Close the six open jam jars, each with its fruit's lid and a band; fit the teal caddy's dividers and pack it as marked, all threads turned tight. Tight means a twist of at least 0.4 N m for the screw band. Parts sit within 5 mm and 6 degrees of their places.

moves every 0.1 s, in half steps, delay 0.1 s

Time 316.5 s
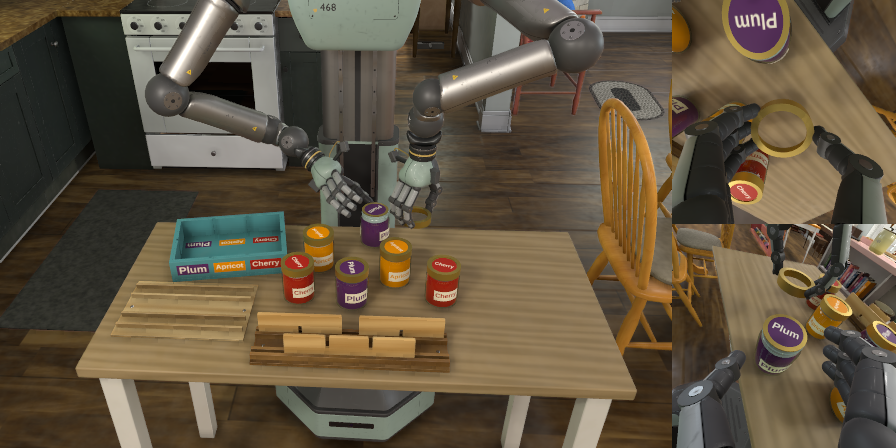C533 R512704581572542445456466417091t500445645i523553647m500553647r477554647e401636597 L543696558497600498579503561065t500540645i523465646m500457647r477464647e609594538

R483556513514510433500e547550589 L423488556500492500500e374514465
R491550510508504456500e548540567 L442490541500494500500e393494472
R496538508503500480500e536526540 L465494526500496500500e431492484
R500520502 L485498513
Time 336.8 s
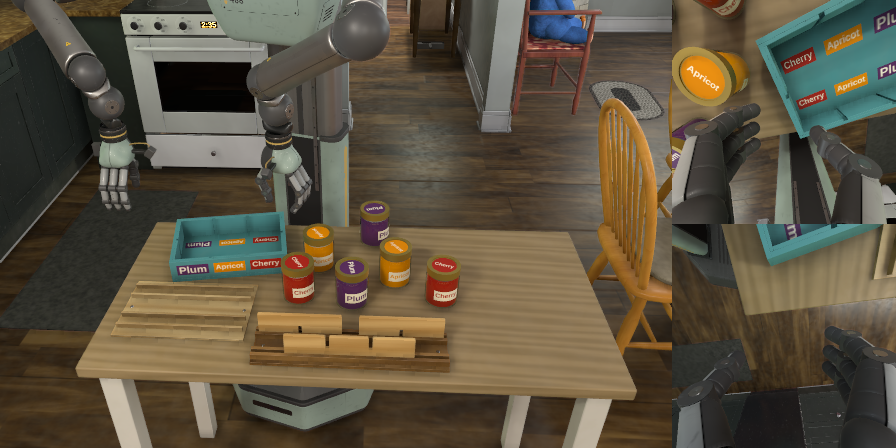C533 R370694581500600500489500401091t500445645i523554646m500553647r477554647e325584626 L468693565500600502405500531055t500539645i523467647m500466647r477467647e512581525

L536498400502444498500t500489500i500512500m500512500r500512500
L536496398502444498500t500488500i500505500m500506500r500505500
L538496398502446498500t500493500i500505500m500505500r500505500e562484509
L538498398500446498500t500491498i500505499m500505499r500505499e546486509
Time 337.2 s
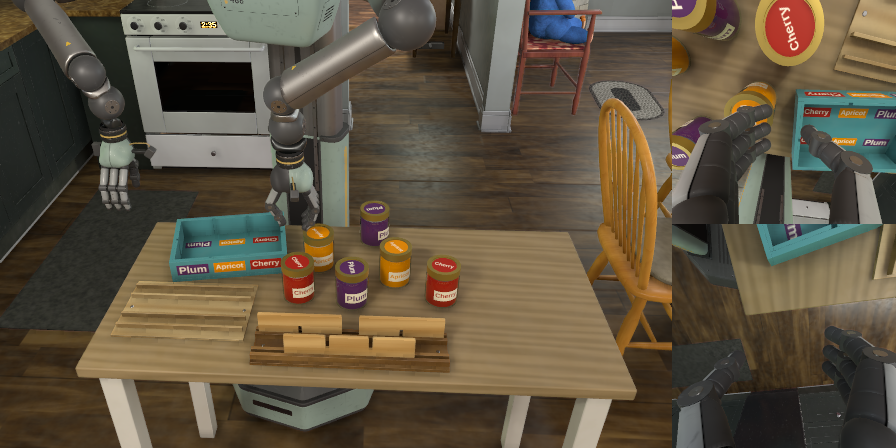C533 R370694581500600500489500401091t500445645i523554646m500553647r477554647e325584626 L476692543501600504401501489032t500527645i523478647m500477647r477478647e531577525

L538498398500444496500t500499500i500502500m500502500r500502500e536494508
L538498398502444496500t500497500m500501500e528500508
L538498400502444496500t500491498i500504499m500505499r500504499e516498505
L538498398500444496500t500499500i500499500m500499500r500499500
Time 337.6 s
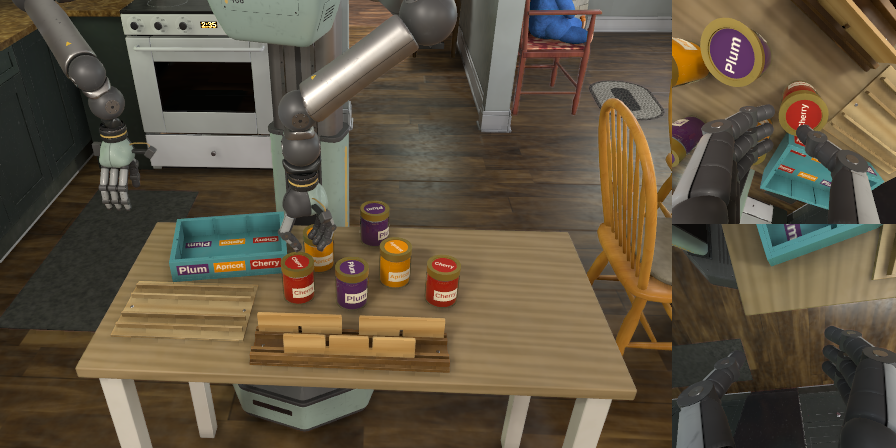C533 R370694581500600500489500401091t500445645i523554646m500553647r477554647e325584626 L484692520501600506414504449025t500523645i523481647m500480647r477481647e540575527

L536498398500444496500t500500501i500499500m500499500r500499500
R500498502 L536496400500446496500t500502501
L538496398500446494500
L538498398502444494500
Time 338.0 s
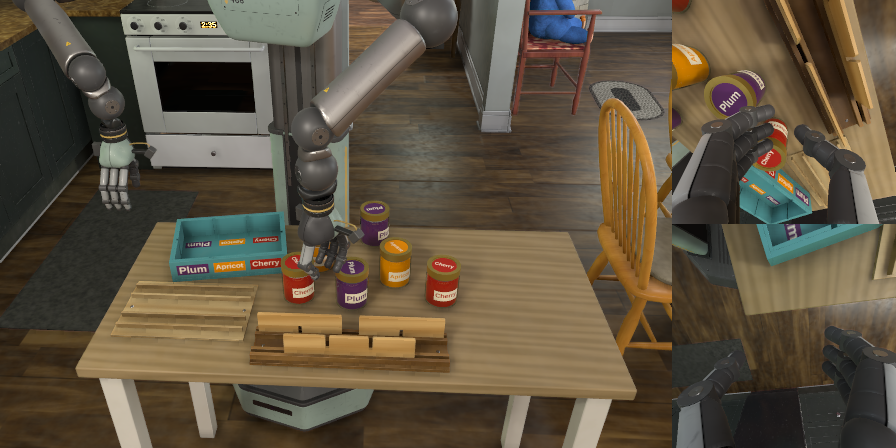C533 R370694581500600500489500401091t500445645i523554646m500553647r477554647e325584626 L492692497501600508443507418023t500521645i523480646m500480646r477480646e541576527

L535500402502446494500
L533508406500450494500
L531518416500454494500e410536495
L523524439498466496500e416542499
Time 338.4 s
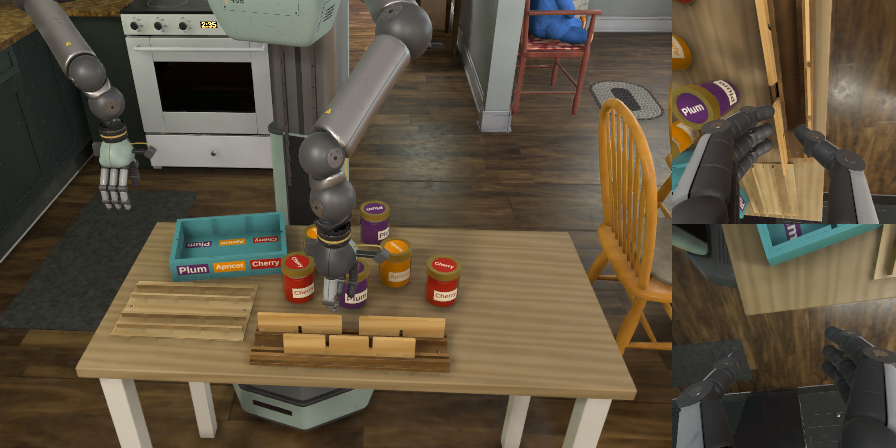C533 R370694581500600500489500401091t500445645i523554646m500553647r477554647e325584626 L500693476501599511479511403023t500521645i523480646m500480646r477480646e530581526

L512524465496482498500
L507522490
L504508500498498500500
L502498502
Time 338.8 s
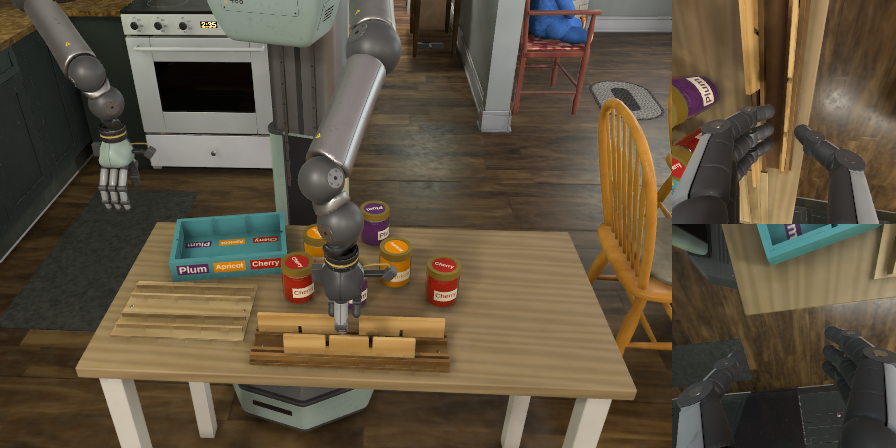C533 R370694581500600500489500401091t500445645i523554646m500553647r477554647e325584627 L502699469501599511492511401023t500521645i523480646m500480646r477480646e517589526

hold
hold
hold
hold
L500496508
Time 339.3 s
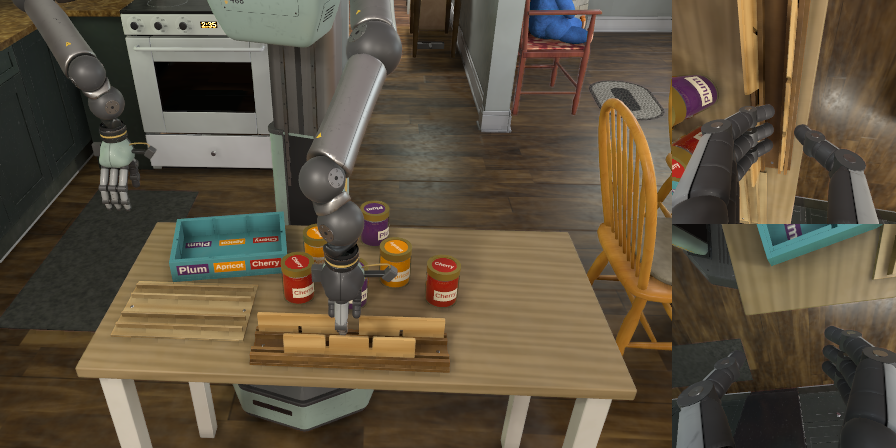C533 R370694581500600500489500401091t500445645i523554646m500553647r477554647e325584626 L502699469501599510492510401023t500521645i523480646m500480646r477480646e517589526

hold
hold
hold
L502510504
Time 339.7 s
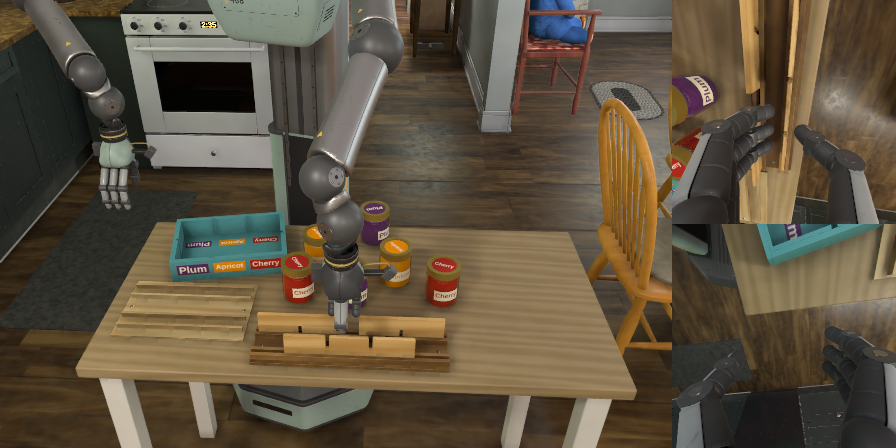C533 R370694581500600500489500401091t500445645i523554646m500553647r477554647e325584626 L502698469501599510492510401023t500521645i523480646m500480646r477480646e518589526

L504524504500498500500t500498500i500501500m500501500r500501500
L506540506t500495500i500504500m500505500r500504500
L506548504500498500500
L502540504t500495500i500504500m500505500r500504500
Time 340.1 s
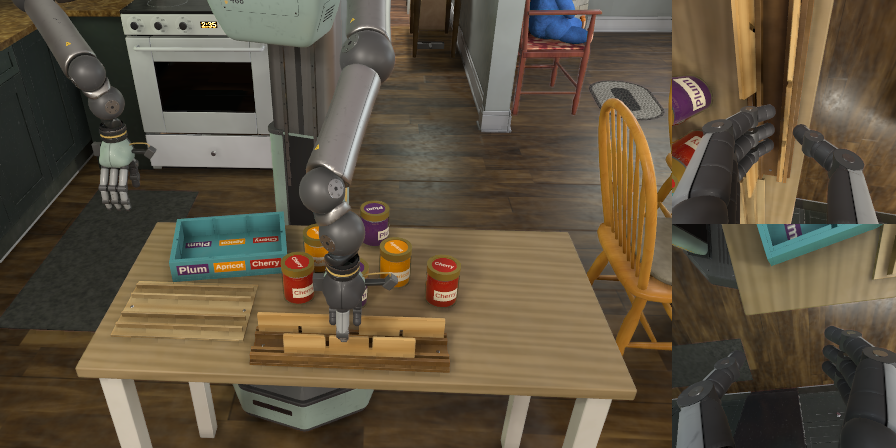C533 R370694581500600500489500401091t500445645i523554646m500553647r477554647e325584626 L502705469501599511493511401019t500519645i523482646m500482647r477482646e514594527

L500524504t500495500i500504500m500505500r500505500
L502508504t500495500i500504500m500505500
L502502506t500495500i500504500m500505500r500505500
Lt500495500i500504500m500505500r500505500
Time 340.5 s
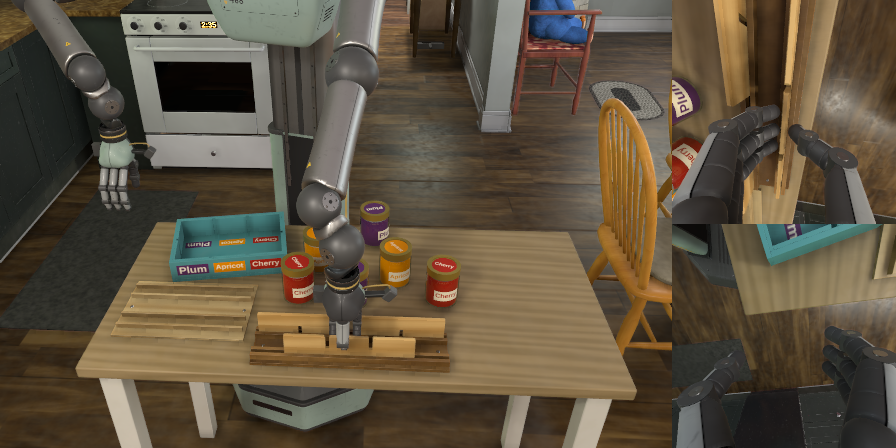C533 R370694581500600500489500401091t500445645i523554646m500553647r477554647e325584626 L502710469501599511493511401008t500514645i523487646m500488647r477487646e507602530

Lt500495500i500504500m500505500r500505500
Lt500499500i500505500m500501500r500505500
Lt500501500i500505500r500500499
Lt500498499i500500499m500502499r500501499
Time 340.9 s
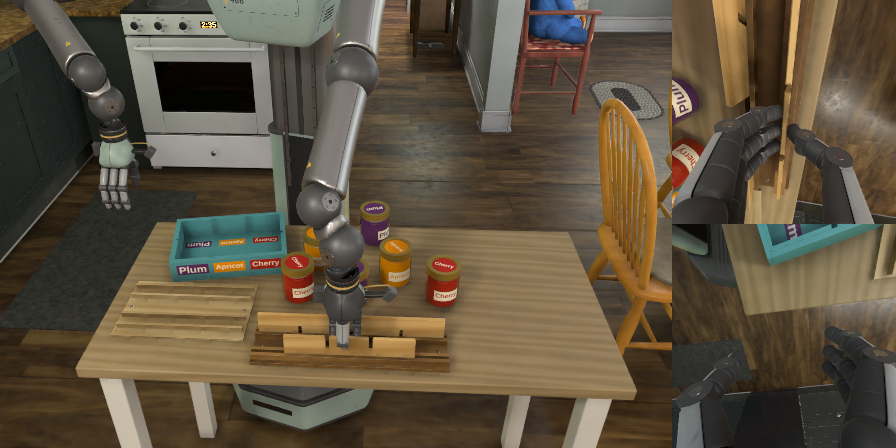C533 R370694581500600500489500401091t500445645i523554646m500553647r477554647e325584626 L502710469501599511493511401003t500512646i523491647m500491647r477491647e507602531

Lt500484493i500505497m500508497r500507497
Lt500472484i500511494m500515493r500514494
Lt500466478i500517492m500519491r500519492
L502490506t500468478r500519491
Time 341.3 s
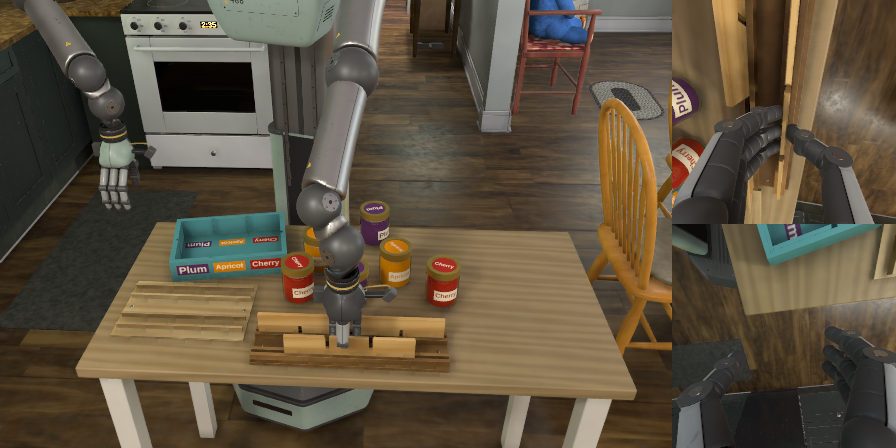C533 R370694581500600500489500401091t500445645i523554646m500553647r477554647e325584626 L502711469501599511493511401000t500509645i523491646m500491647r477491646e507602531

L502482506t500469479i500517492m500520491
L504470506
L504464506
L502466506
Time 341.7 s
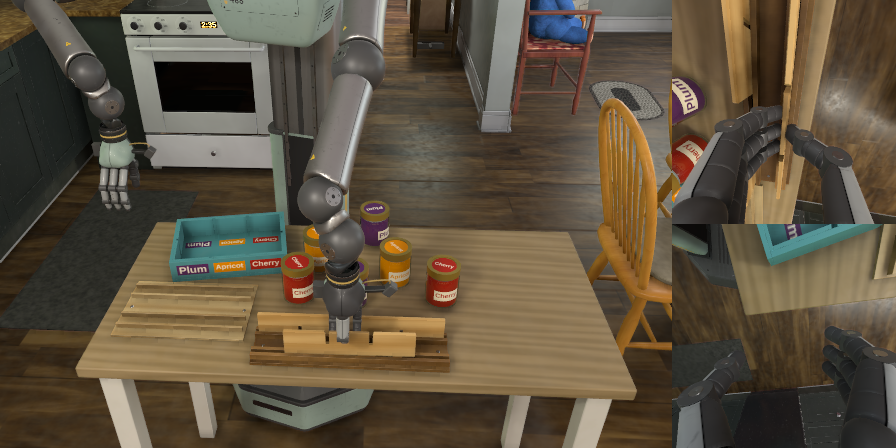C533 R370694581500600500489500401091t500445645i523554646m500553647r477554647e325584626 L502707469501599510493510401000t500509644i523491646m500492647r477492646e510598529

L502476506
L500488506
hold
L502496506
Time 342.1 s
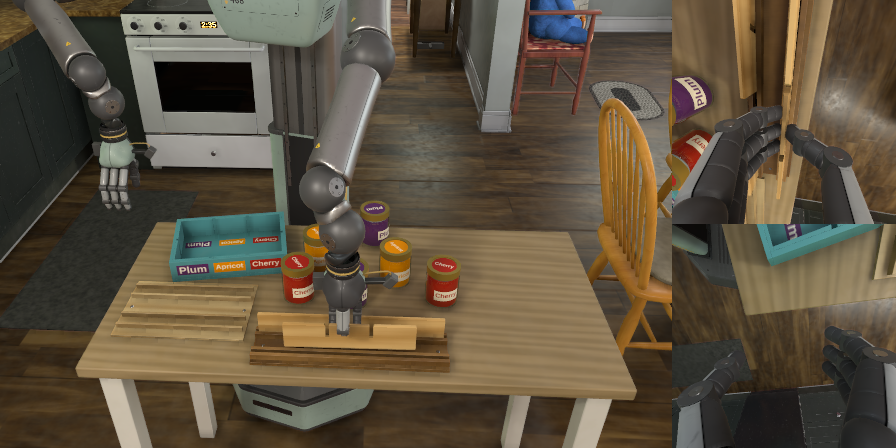C533 R370694581500600500489500401091t500445645i523554646m500553647r477554647e325584626 L502703469501599510493511401000t500509644i523491646m500492647r477492646e514594527

hold
hold
hold
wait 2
L502498506
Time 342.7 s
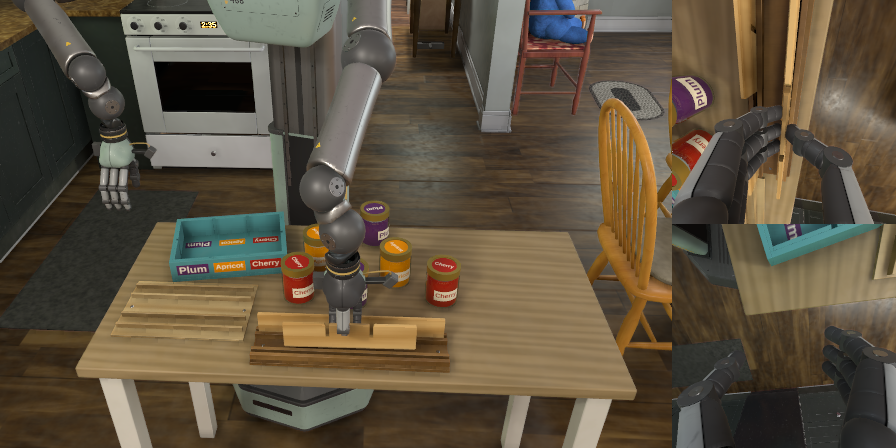C533 R370694581500600500489500401091t500445645i523554646m500553647r477554647e325584626 L502703469501599511493511401000t500509644i523491646m500492647r477492646e515593527

hold
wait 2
L502482506
L499462510
L491438520500498500500
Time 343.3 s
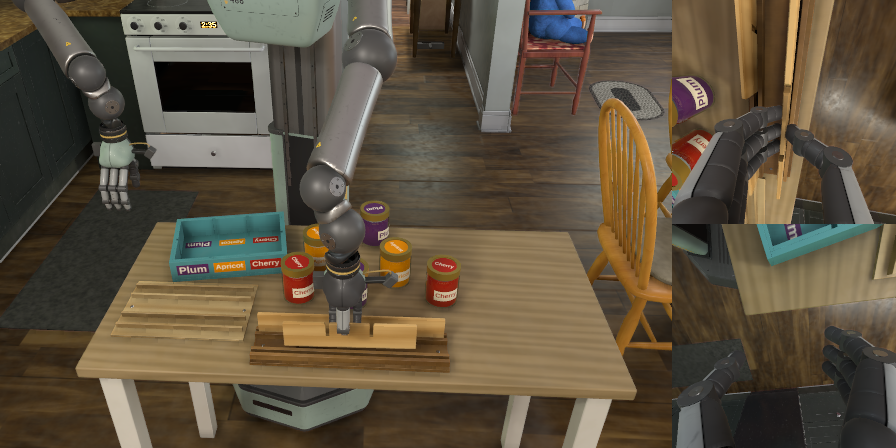C533 R370694581500600500489500401091t500445645i523554646m500553647r477554647e325584626 L502702469501599511493511401000t500509644i523491646m500492647r477492646e516592527

L480422535
L465430554500498500500
L450450571500496500500
L439474581502496500500t500470480m500520489r500519490
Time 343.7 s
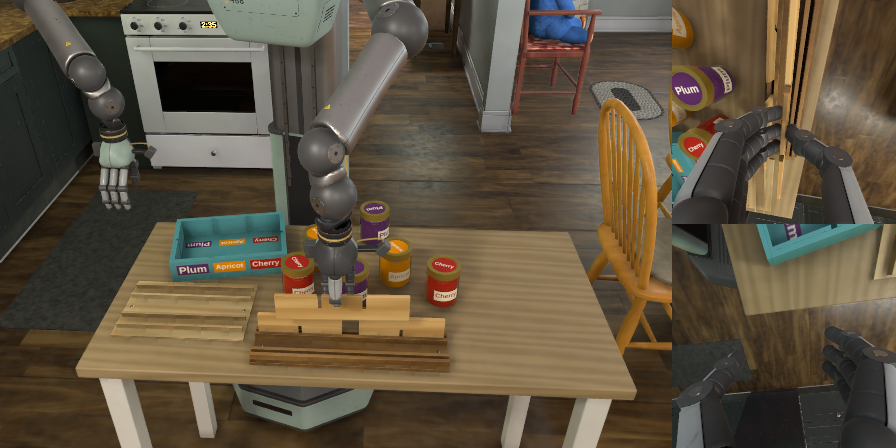C533 R370694581500600500489500401091t500445645i523554646m500553647r477554647e325584627 L498688476501599510495510401000t500509644i523491646m500492647r477492646e530580525

L433488584502496500500
L435496587502496500500
L437498587502494500500
L437498585
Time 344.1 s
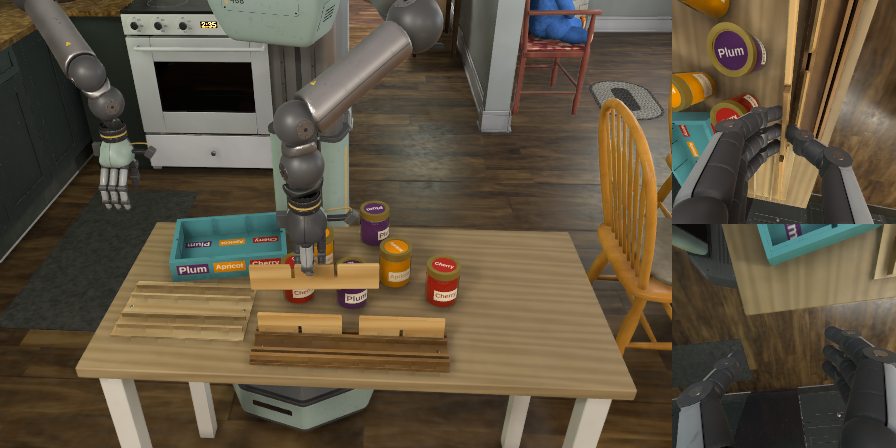C533 R370694581500600500489500401091t500445645i523554646m500553647r477554647e325584626 L484684493501599510498510401000t500509644i523491646m500492646r477492646e535578526

L435496585500496502500
L437496587500494502500
L437498585
L435498585502496500500
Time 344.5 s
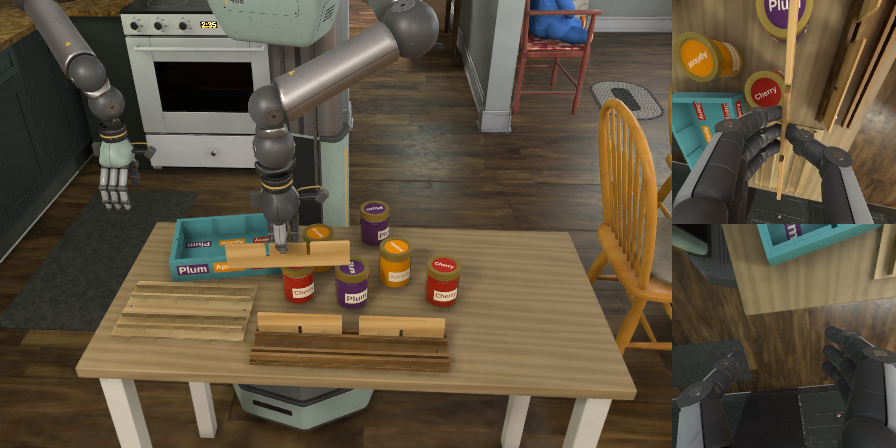C533 R370694581500600500489500401091t500445645i523554646m500553647r477554647e325584626 L470684512500599510502510401000t500509644i523491646m500492646r477492646e532581526

L437498585502494500500
L437496583e448512497
L435496585500496500500e438512499
L437498585500494500500e430500498
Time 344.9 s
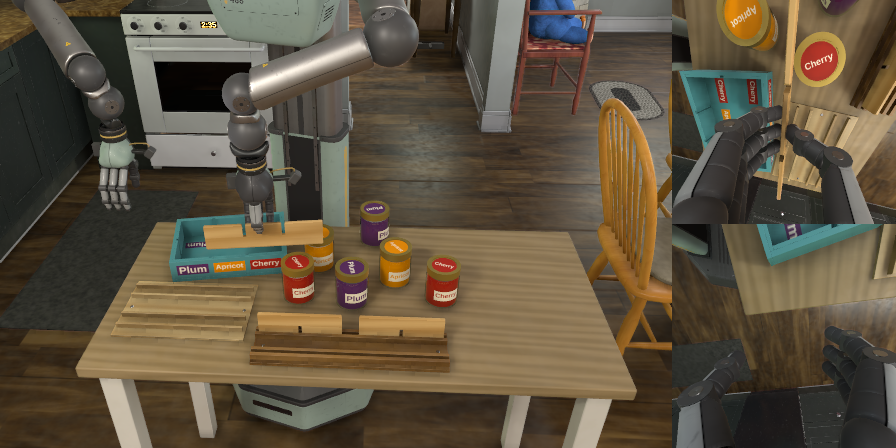C533 R370694581500600500489500401091t500445645i523554646m500553647r477554647e325584626 L455684530499599511506511401000t500509644i523491646m500492646r477492646e523584525

L439498585e424492500
L439498583500496500500e422502506
L439506581500496500500e425518512
L448530571502496502500e435532516
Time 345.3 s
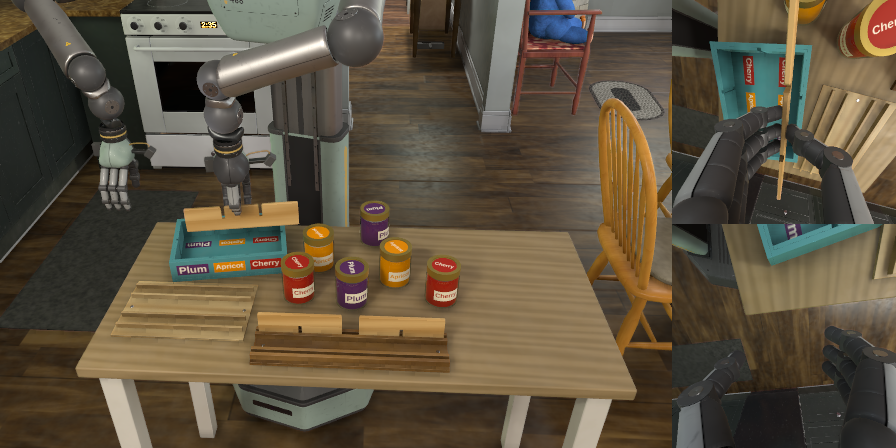C533 R370694581500600500489500401091t500445645i523554646m500553647r477554647e325584626 L441684548499599511509511401000t500509644i523491646m500492646r477492646e507584526

L459550556502496502500e443542521
L478548533e463540518
L495538514
L502520502
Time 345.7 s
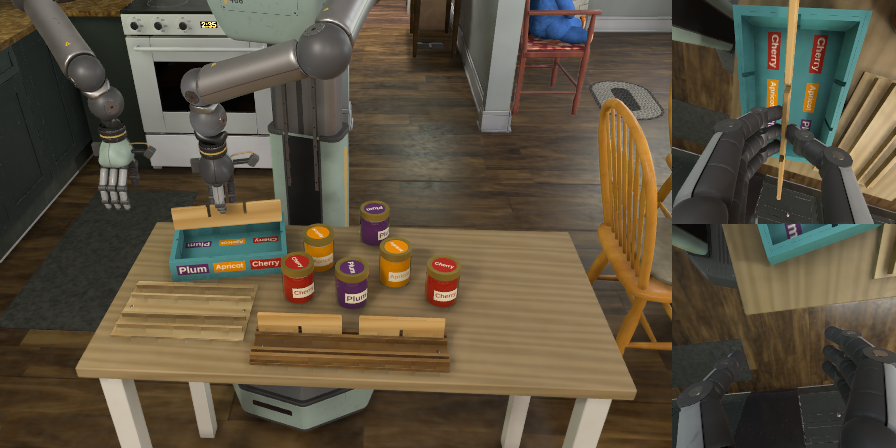C533 R370694581500600500489500401091t500445645i523554646m500553647r477554647e325584626 L431692560499599512512512401000t500509644i523491646m500492646r477492646e495592529

L502504500
hold
L502498502498500500500
hold
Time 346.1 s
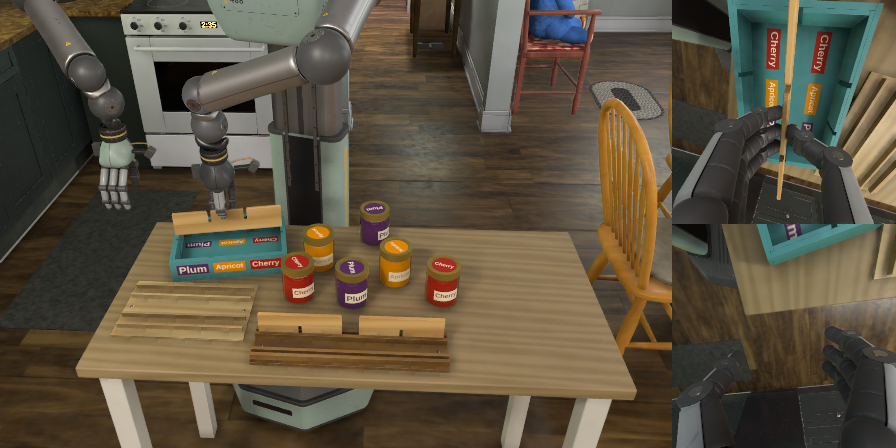C533 R370694581500600500489500401091t500445645i523554646m500553647r477554647e325584626 L431695561499599512512512401000t500509644i523491646m500492646r477492646e495593530

hold
hold
hold
L504498498
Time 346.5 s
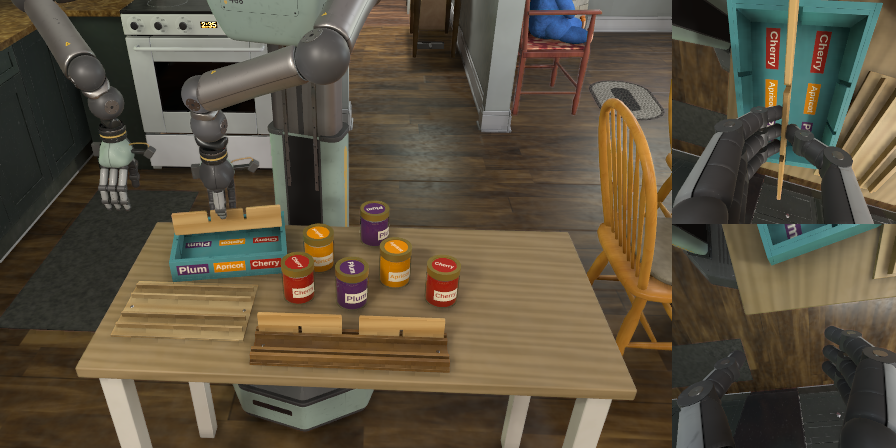C533 R370694581500600500489500401091t500445645i523554646m500553647r477554647e325584626 L431695561499599511512511401000t500509644i523491646m500492646r477492646e494593530

L504498496
hold
hold
L500500502498502496500t500470481r500520489
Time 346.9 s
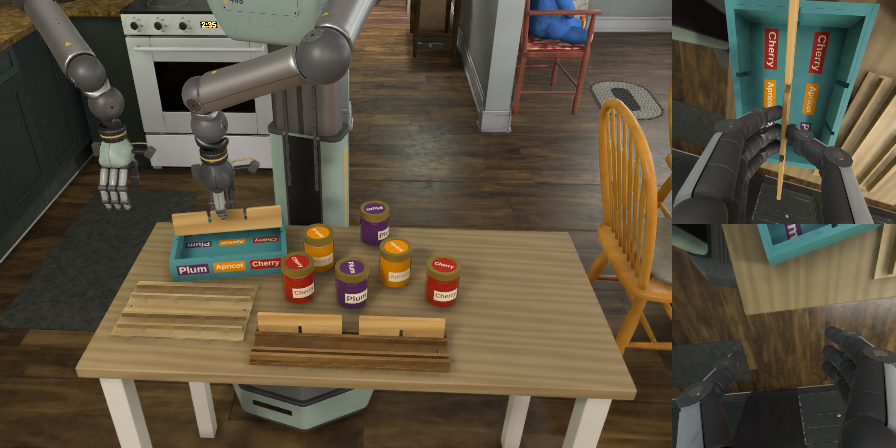C533 R370694581500600500489500401091t500445645i523554646m500553647r477554647e325584626 L431695560499599511512511401000t500509644i523491646m500492646r477492646e495593530

L498500502498502492500
L498504502498502494500
L500510502
L504512502
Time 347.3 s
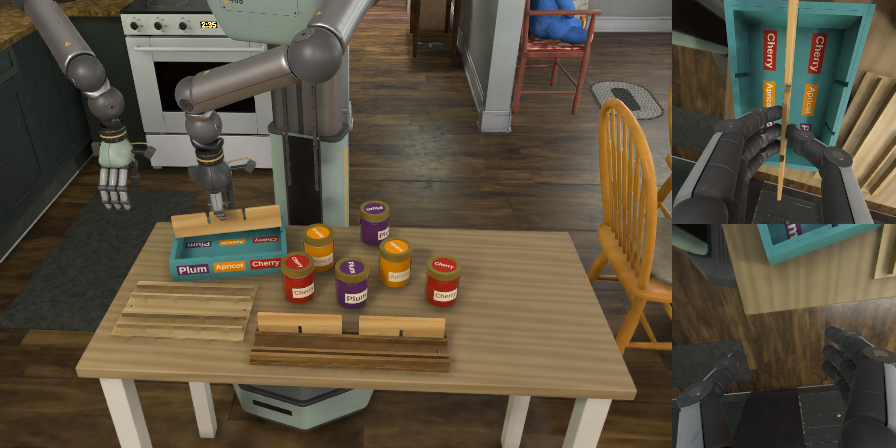C533 R370694581500600500489500401091t500445645i523554646m500553647r477554647e325584626 L430696560503599510511510401000t500509644i523491646m500492646r477492646e491593531

L504512500
L502508500
L498504502
L498502502
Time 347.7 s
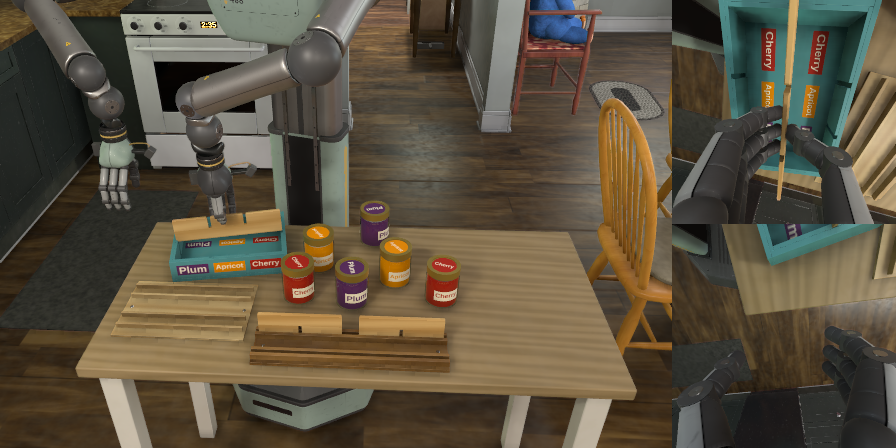C533 R370694581500600500489500401091t500445645i523554646m500553647r477554647e325584626 L431699560503599510511510401000t500509644i523491646m500492646r477492646e490595532

L500504500
L502506500500498502500
L504508500500498504500
L506508500500500506500
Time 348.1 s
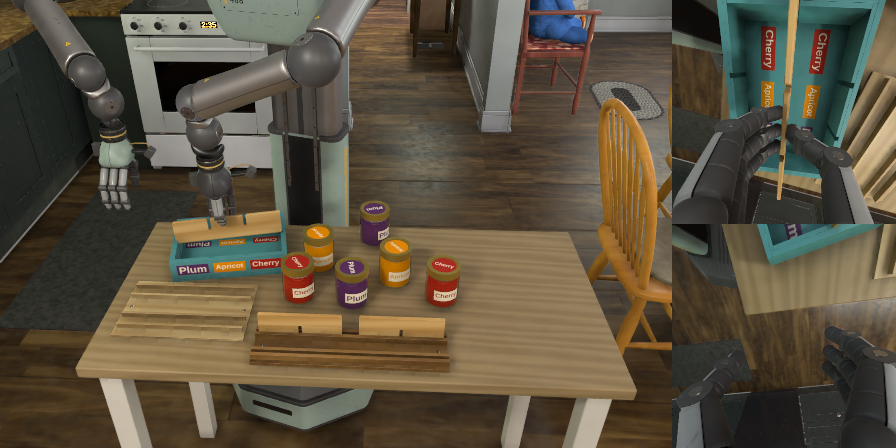C533 R370694581500600500489500401091t500445645i523554646m500553647r477554647e325584626 L430700560502599510511510401000t500509644i523491646m500492646r477492646e490596532

L506508502500500506500
hold
hold
hold
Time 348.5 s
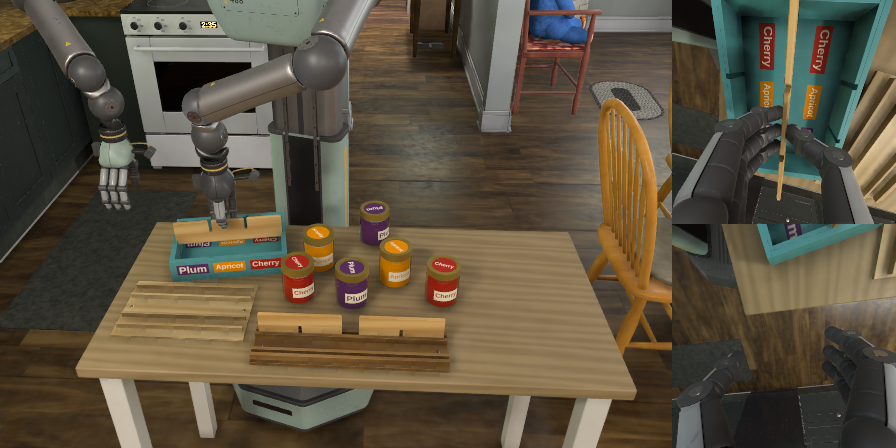C533 R370694581500600500489500401091t500445645i523554646m500553647r477554647e325584626 L431702560500599510511510401000t500509644i523491646m500492646r477492646e493597532

L504512502
L504524500
L502532500
L502534500
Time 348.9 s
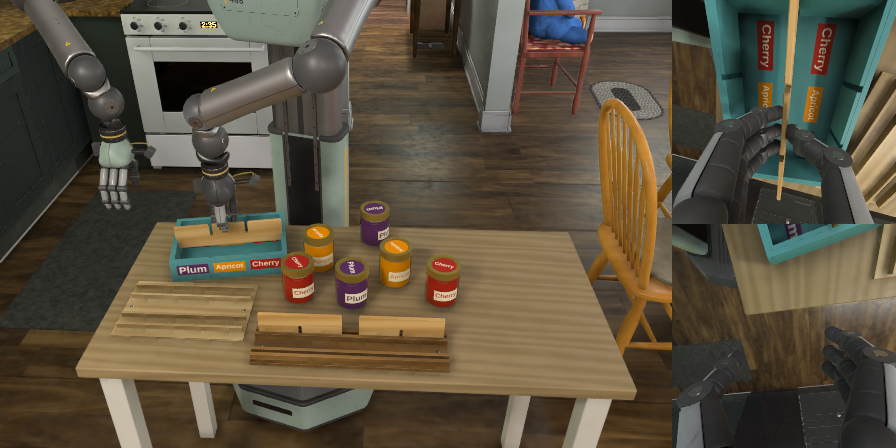C533 R370694581500600500489500401091t500445645i523554646m500553647r477554647e325584626 L431705560500599510511510401000t500509644i523491646m500492646r477492646e493599532

L502530502
L502518502498500502500
L502508502
hold
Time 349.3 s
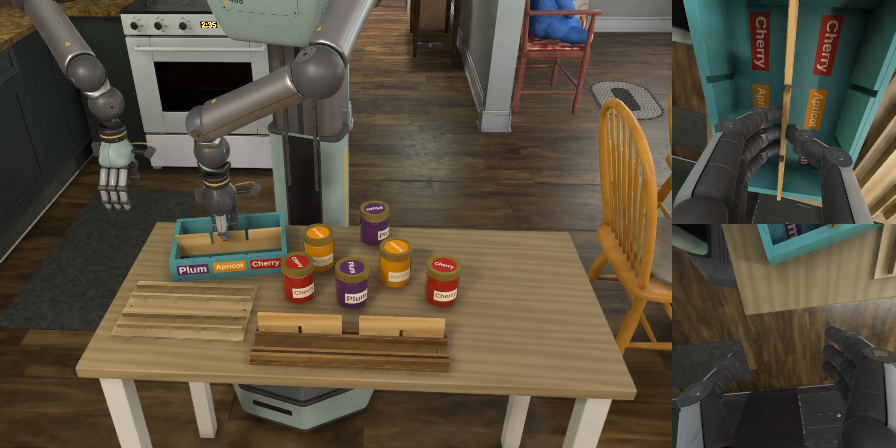C533 R370694581500600500489500401091t500445645i523554646m500553647r477554647e325584626 L431711560499600509511509401000t500509644i523491646m500492646r477492646e492602534

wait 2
Lt500484492i500509496m500511495r500510495
L502500500t500501500i500501500m500501500r500501500
Li500499500m500499500r500499500
hold
Lt500500499i500499500m500499500r500499500
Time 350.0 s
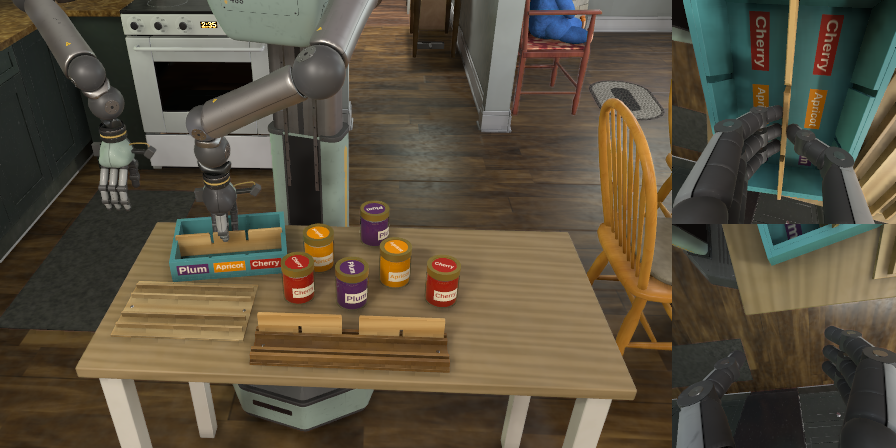C533 R370694581500600500489500401091t500445645i523554646m500553647r477554647e325584626 L431711560499600509511509401003t500511645i523490646m500490647r477491646e492602534

Li500499500
Lt500505500i500495500m500495500r500495500
Lt500508500i500493500m500493499r500493500
hold
Lt500504500i500498500m500497500r500497500
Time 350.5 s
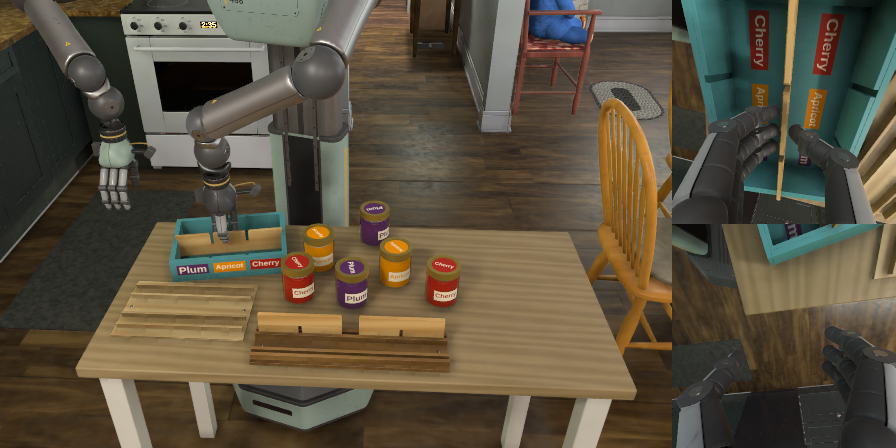C533 R370694581500600500489500401091t500445645i523554646m500553647r477554647e325584626 L431711560499600509511509401013t500516645i523485646m500485646r477485646e492602534

L504496502
L504482502
L504466498t500503500i500498500m500498500r500497500
L513458485502502500500i500497500m500497500r500496500
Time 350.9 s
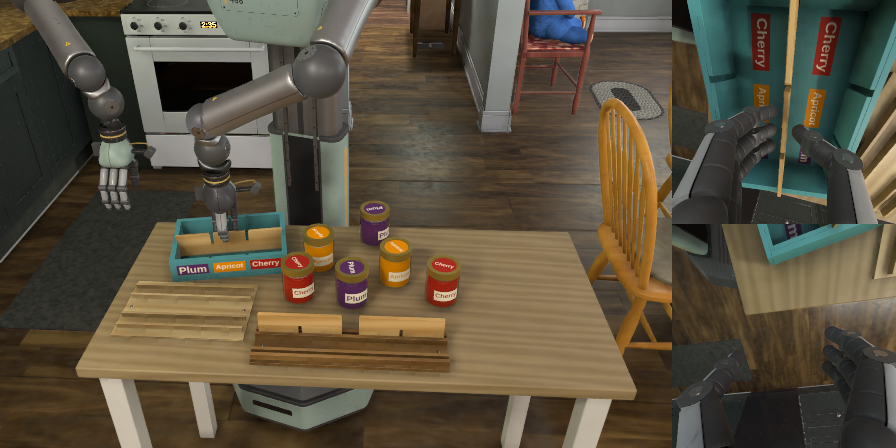C533 R370694581500600500489500401091t500445645i523554646m500553647r477554647e325584626 L431709560499600509511509401017t500518645i523483646m500483647r477484646e493602533

L526460465i500497500
L541468442500504500500e541462478
L554476421500506500500
L561484411500506500500
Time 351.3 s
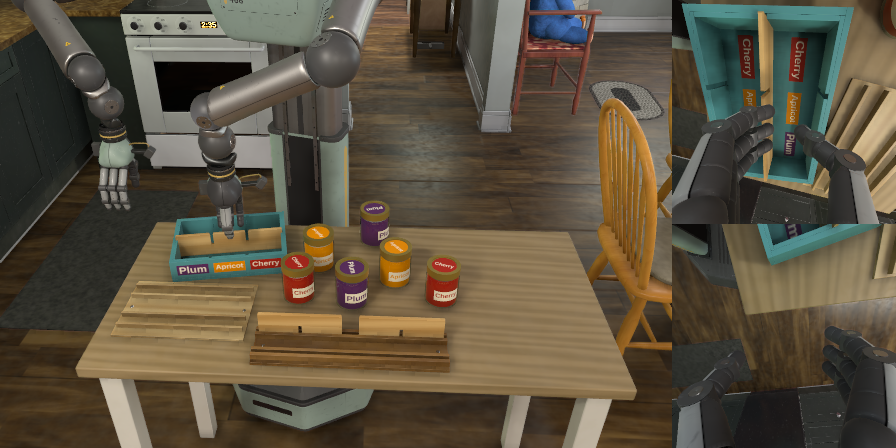C533 R370694581500600500489500401091t500445645i523554646m500553647r477554647e325584626 L437701550499600510508510401023t500521645i523481646m500481647r477480646e499595529

L563486411500506500500
L561486411500506500500
L559486411500506500500
L559486411500506500500
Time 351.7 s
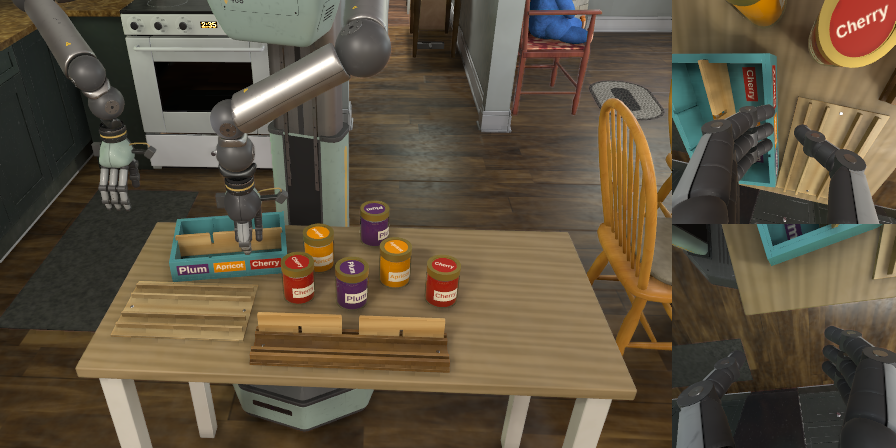C533 R370694581500600500489500401091t500445645i523554646m500553647r477554647e325584626 L451698530500600510504510401023t500521645i523480646m500480647r477480646e512589526

L561486411500506500500
L561486413500506500500e522476495
L561486411500506500500
L559486409500506500500
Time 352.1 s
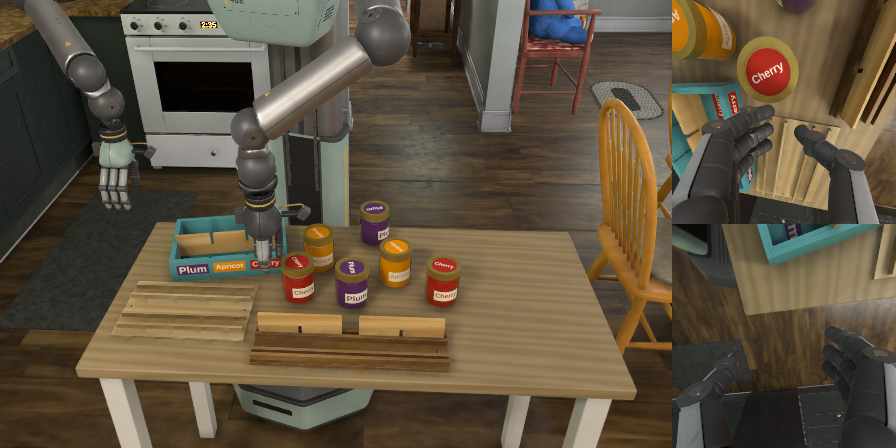C533 R370694581500600500489500401091t500445645i523554646m500553647r477554647e325584626 L463695510500599510499510401023t500521645i523480646m500480647r477480646e521583525

L559488413500506498500
L559498415500504498500
L554510421500504500500
L535522450
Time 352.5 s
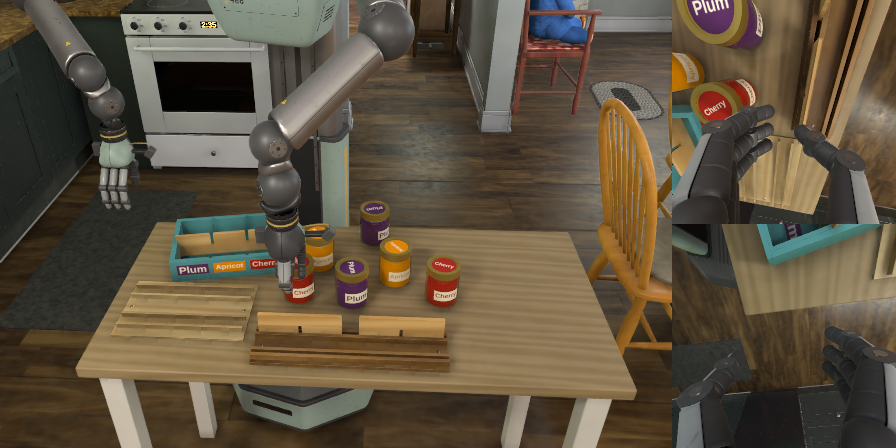C533 R370694581500600500489500401091t500445645i523554646m500553647r477554647e325584626 L476694491501599511495511401023t500521645i523480646m500480647r477480646e522581525

L517526477498502500500
L506516494
L502506502
L502500504500500500500
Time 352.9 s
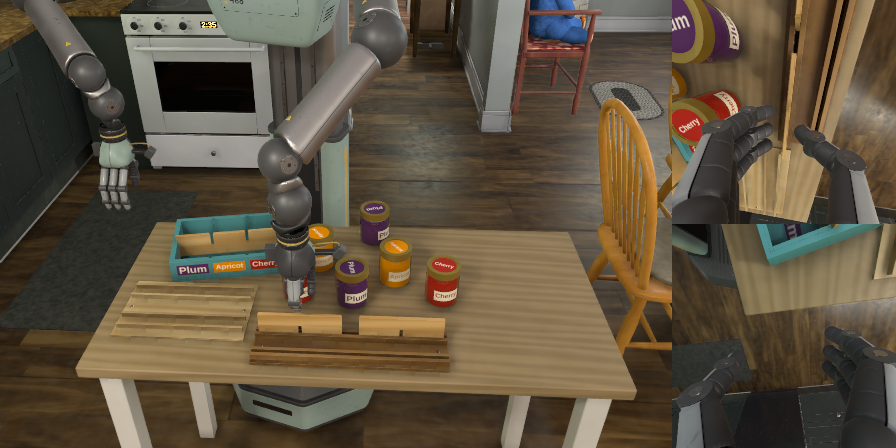C533 R370694581500600500489500401091t500445645i523554646m500553647r477554647e325584626 L480699485501599511494511401023t500521645i523480646m500480647r477480646e519584525

hold
hold
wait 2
L500498502
L498498504
